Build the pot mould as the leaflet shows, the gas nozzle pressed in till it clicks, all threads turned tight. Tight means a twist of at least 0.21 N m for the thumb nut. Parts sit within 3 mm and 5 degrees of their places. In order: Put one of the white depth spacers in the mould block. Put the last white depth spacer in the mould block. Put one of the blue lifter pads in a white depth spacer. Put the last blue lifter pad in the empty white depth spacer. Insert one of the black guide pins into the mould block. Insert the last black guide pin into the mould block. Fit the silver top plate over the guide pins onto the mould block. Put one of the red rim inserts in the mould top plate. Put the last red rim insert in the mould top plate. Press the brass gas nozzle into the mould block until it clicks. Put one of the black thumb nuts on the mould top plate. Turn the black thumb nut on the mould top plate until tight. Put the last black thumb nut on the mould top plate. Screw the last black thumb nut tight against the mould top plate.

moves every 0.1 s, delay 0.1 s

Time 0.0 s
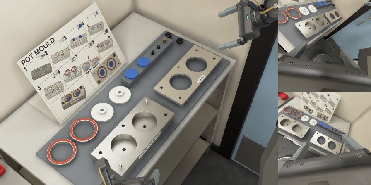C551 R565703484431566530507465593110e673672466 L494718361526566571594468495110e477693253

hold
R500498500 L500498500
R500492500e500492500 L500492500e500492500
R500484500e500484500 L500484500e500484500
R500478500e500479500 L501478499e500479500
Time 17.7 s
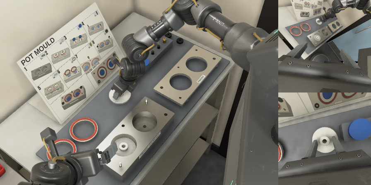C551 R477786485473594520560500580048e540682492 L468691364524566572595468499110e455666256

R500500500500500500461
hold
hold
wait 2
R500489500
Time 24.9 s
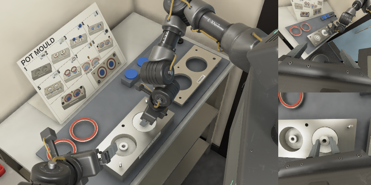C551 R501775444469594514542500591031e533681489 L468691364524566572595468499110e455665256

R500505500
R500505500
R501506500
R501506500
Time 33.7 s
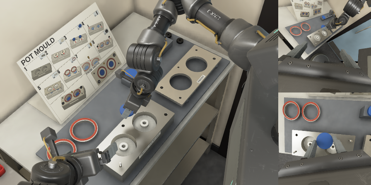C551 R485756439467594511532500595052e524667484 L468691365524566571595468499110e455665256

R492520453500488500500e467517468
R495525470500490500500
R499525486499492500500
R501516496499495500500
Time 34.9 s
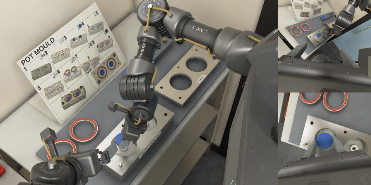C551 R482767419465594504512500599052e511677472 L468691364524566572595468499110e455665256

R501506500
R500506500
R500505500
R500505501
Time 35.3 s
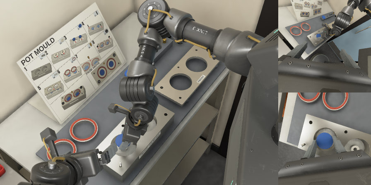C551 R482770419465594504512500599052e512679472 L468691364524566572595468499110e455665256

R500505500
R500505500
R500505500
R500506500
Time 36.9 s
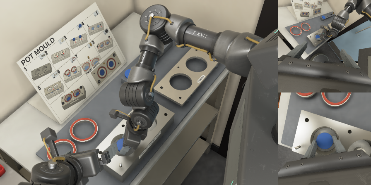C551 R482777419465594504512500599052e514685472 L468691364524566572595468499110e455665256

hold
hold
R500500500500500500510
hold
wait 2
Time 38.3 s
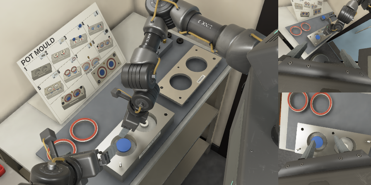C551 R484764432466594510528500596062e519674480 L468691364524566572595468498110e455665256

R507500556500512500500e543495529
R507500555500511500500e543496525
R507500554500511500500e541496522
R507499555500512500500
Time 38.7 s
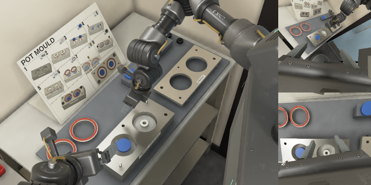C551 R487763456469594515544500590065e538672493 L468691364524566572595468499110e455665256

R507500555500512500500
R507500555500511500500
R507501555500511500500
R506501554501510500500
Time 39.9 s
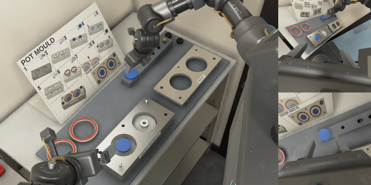C551 R492766503476594526573500569065e560671500 L468691364524566572595468499110e455665256

R497510502499501500500
R495520504
R494524505
R494524505
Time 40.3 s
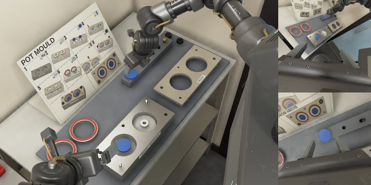C551 R491770504477594525574500568065e558673500 L468691364524566572595468499110e455665256

R495522505
R496518504
R497510502
hold
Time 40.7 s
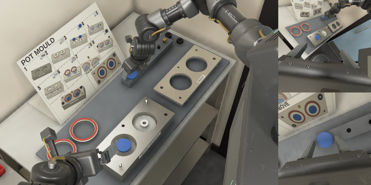C551 R488780506477594525573500568065e554678498 L468691364524566572595468499110e455665256

hold
R501500500500500500460
R501500500500500500460
R500500500500500500460
R500500500500500500460
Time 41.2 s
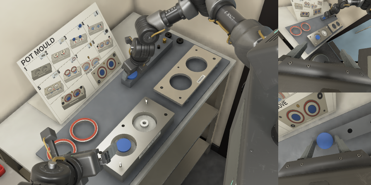C551 R488780506477594525573500568063e554678498 L468691364524566572595468499110e455665256

R500500500500500500490
R500500500500500500490
R500499500500500500490
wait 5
R500488500
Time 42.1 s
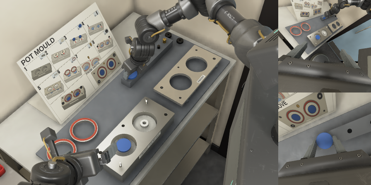C551 R488780507477594525573500568052e554678498 L468691364524566572595468499110e455665256

R500476499
R501466498500499500500
R502462495500497500500
R504461485500494500500
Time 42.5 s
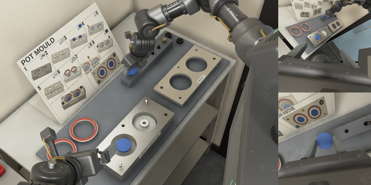C551 R488772506476594525573500568052e557674499 L468691364524566571595468499110e455665256

R505463472500492500500e510482504
R509474460500492500500e504485501
R510486451500492500500
R511496448500493500500
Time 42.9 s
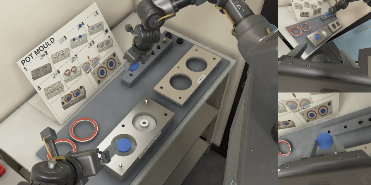C551 R491757495473594523566501575052e561667501 L468691364524566571595468499110e455665256

R511499447500493499500
R511500447499493499500
R511501448499493500500
R512502447500493500500e464499488
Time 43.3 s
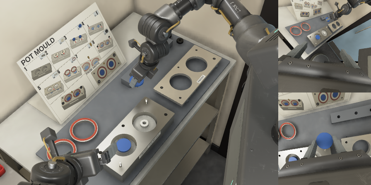C551 R495755473471594520557500582052e555667499 L468691364524566571595468499110e455665256

R512504448500493500500e456495483
R510512452500493500500e453500479
R508520458500493499500e457512477
R506525472500493499500e474520483
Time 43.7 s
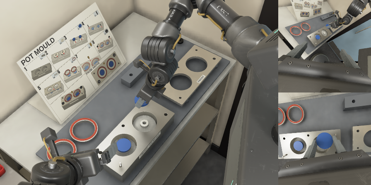C551 R500758451469593517548500587052e537667492 L468691364524566572595468499110e455665256

R503524487500495500500e492521495
R502515497499497500500e503511500
R501505500e504503502
hold
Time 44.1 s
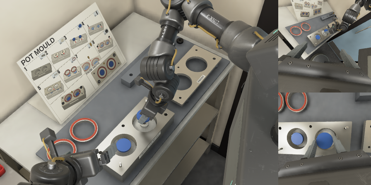C551 R501767443468594514542500591052e530674488 L468691364524566572595468499110e455665256

hold
hold
hold
R501501500
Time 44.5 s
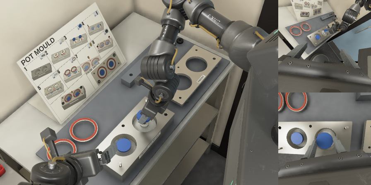C551 R501767443468594514541500591052e531674488 L468691364524566572595468499110e455665256

R501503500
R501505500
R500506500
R500506500
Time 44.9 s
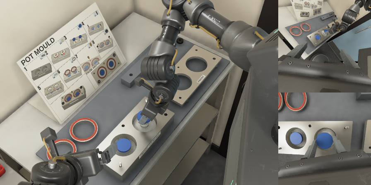C551 R501769443469594514541500591052e531675488 L468691364524566572595468499110e455665256

R500505500
R500505500
R500505500
R500505500
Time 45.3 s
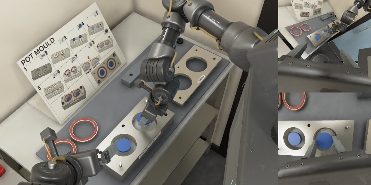C551 R501771443469594514542500591052e532677488 L468691364524566572595468499110e455665256

R500505500
R500506500
R501506500
R501505500
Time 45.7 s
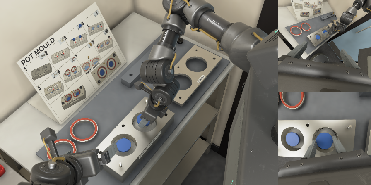C551 R501774443469594514542500591052e532679489 L468691364524566572595468499110e455665256

R500505500
R500505500
R500505500
R500505500
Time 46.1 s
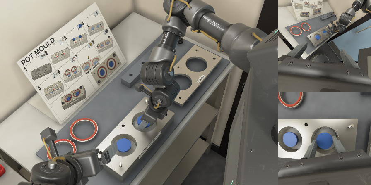C551 R501776444469594514541500591052e533681489 L468691364524566572595468499110e455665256

R500505499
R500503499
hold
hold
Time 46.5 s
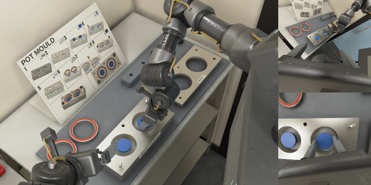C551 R501778443468594514541500591052e533683488 L468691364524566572595468499110e455665256

R500500500
hold
hold
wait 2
R500500500500500500510
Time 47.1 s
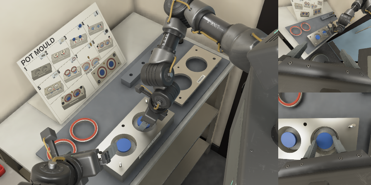C551 R501778444468594514541500591052e534683489 L468691364524566572595468499110e455665256

hold
hold
hold
R500495500
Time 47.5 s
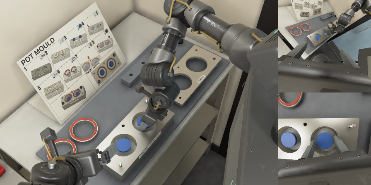C551 R501778444468594514541500591062e534683489 L468691364524566572595468499110e455665256

R500486500
R501476505500503501495
R503471518501508500500
R505473532501511500491
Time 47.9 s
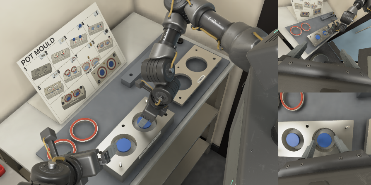C551 R501770445468594515544501590058e533679489 L468691364524566572595468499110e455665256

R506483543500511500500
R508493550500510500496
R508498553500510500500e550492519
R508499553500510500496
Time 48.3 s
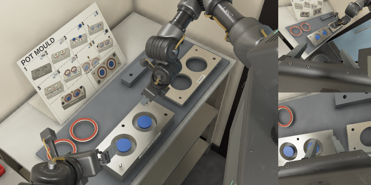C551 R505764464471594520558500581049e549672497 L468691364524566572595468499110e455665256

R507499552500510500500
R508500551501510500496
R508500552501510500500
R508500552500509500496
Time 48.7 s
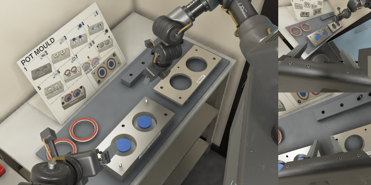C551 R508764487475594524570500572041e568670502 L468691364524566572595468499110e455665256

R508500552500509500500
R508500552501510501496
R508499551501510501500
R507500551500509500497
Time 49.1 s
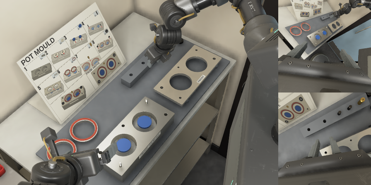C551 R512764509478594528579500561033e579670503 L468691364524566572595468499110e455665256

R506502550500508500500
R504505545501508500500e496498501
R502507535501508500500
R499506522501507500500
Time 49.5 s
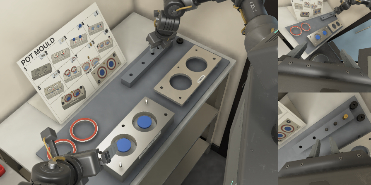C551 R514766529482594530586500551030e581670503 L468691364524566572595468499110e455665256

R499503509
R499500501500501500497
R500499499500500500497
hold
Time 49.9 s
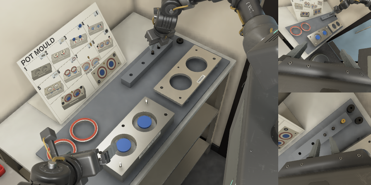C551 R514767533484594531588500547030e578670503 L468691364524566572595468499110e455665256

hold
hold
R498509502
R497518505
R497523507
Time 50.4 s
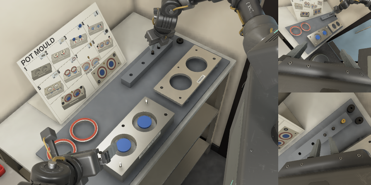C551 R514768534484594531588500547027e577671503 L468691364524566572595468499110e455665256

R496522507500500501500
R496520507
R497517506
R499510503
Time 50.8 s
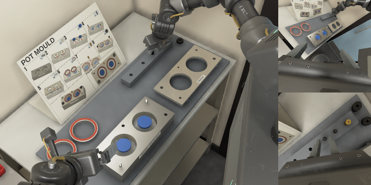C551 R512778537483594531588501547027e571675502 L468691364524566571595468499110e455665256

hold
hold
R500500500500500500473
hold
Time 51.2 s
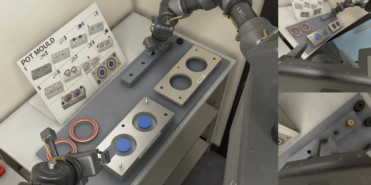C551 R512780537483594531588501547027e570676502 L468691364524566572595468499110e455665256

hold
hold
hold
hold
R500488500
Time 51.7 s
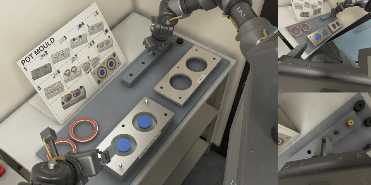C551 R512780537483594531588500547010e570676502 L468691364524566572595468499110e455665256

R500475500
R500466498500498500500
R499462495500495500500
R494460485500491500500
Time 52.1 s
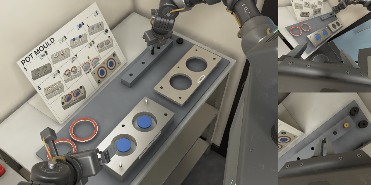C551 R511770537482593531587501549010e574672502 L468691364524566572595468499110e455665256

R490462474500488499500
R485473463500488499500
R481485455500489500500e493492500
R480494450500489500500
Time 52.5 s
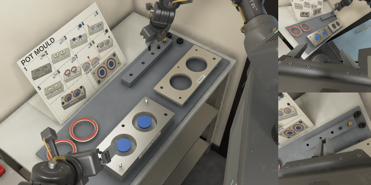C551 R507756525478593528578500562010e579668503 L468691364524566572595468499110e455665256

R480498448500489500500
R481501450500490500500
R481501450500490500500
R480500449499490500500e470497496
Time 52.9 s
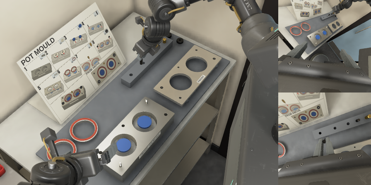C551 R498755503474593525568500574010e572667502 L468691364524566571595468499110e455665256

R480500449499490500500e466495495
R480499449500490500500
R481500450500490500500
R482500450500490500500
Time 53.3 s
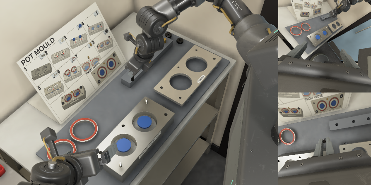C551 R489755482470593520556500583010e558665500 L468691364524566572595468499110e455665256

R481500449500489500500
R481500450500490500500e458497481
R481500449499490499500
R481499450499490500500
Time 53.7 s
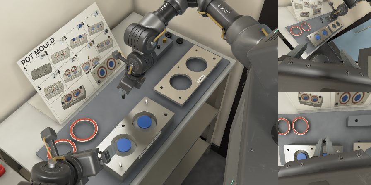C551 R481755460468593516542500591010e540665494 L468691364524566571595468499110e455665256

R481500450500490500500
R481500450500490500500
R481500450500490500500e460497468
R481500450500490500500e464498466
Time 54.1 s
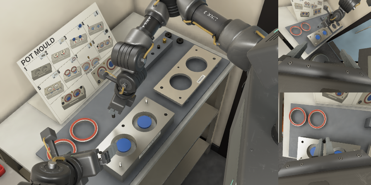C551 R472755438466594510528500596010e522666483 L468691364524566571595468499110e455665256

R482501450500490500500e466502466
R483507451500490500500
R484514457500489501500
R489520471499490501500
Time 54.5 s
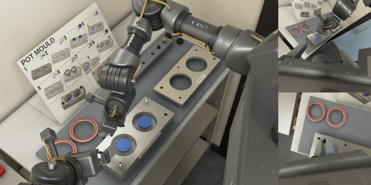C551 R464758417465594505513499599010e507667468 L468691364524566572595468499110e455665256

R494521485499492500500
R498514495500495500500
hold
hold
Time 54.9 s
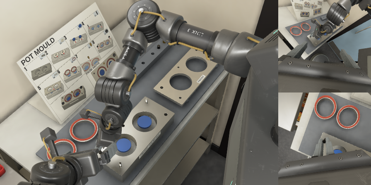C551 R461765411465593502503500600010e503673462 L468691365524566571595468499110e455665256

hold
hold
hold
R501501501
